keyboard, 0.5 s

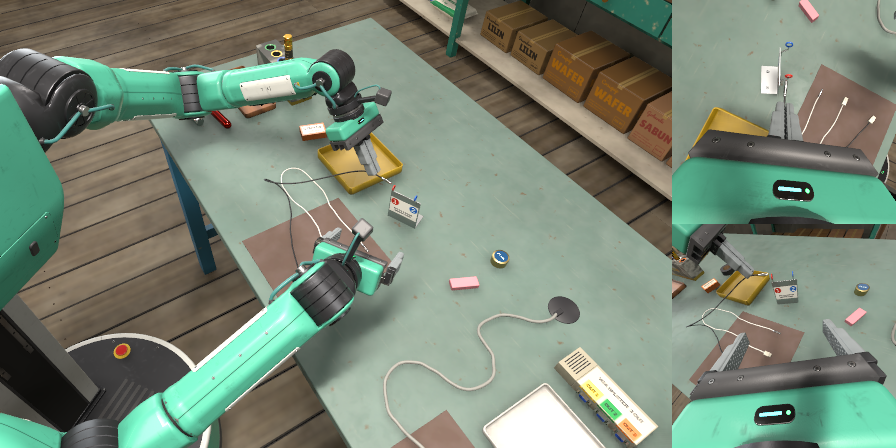R 74 736 546, 38 50 78, 90 0 -43, 110. L 94 747 755, 42 84 -35, -65 0 -76, 2. Camera 869, 2 78 63, 100 -3 0

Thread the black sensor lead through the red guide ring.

R> r1
